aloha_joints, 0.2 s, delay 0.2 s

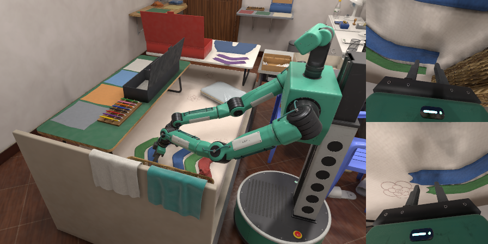R joints 51 -10 -30 31 -1 -62 47, 812 -60 46, 41 -12 -90, 29 96 0, 40. L joints 52 4 -48 41 17 -65 55, 812 152 47, 40 16 -90, -39 92 -1, 40. Torso joints 486. Base. Camera 266 1227 1150, 26 -78 -57, -95 -32 0
[0.899, 0.073, -0.831, 0.713, 0.304, -1.133, 0.952, 0.37, 0.894, -0.166, -0.522, 0.540, -0.016, -1.080, 0.814, 0.37, 0.486, 0.000, 0.000, 0.000]

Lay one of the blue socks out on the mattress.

[0.897, 0.066, -0.832, 0.695, 0.300, -1.117, 0.953, 0.37, 0.897, -0.170, -0.522, 0.515, -0.017, -1.059, 0.816, 0.37, 0.486, 0.000, 0.000, 0.000]
